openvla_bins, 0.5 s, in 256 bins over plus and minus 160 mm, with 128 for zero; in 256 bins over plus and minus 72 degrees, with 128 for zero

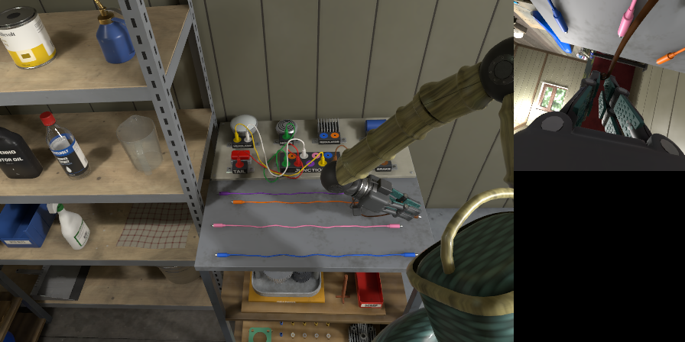R 418 106 1120, 90 39 18, 19 -73 65, 11. Base. Camera 1845, -9 -68 -73

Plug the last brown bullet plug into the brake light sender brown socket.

129 64 128 149 109 182 1 128 128 128
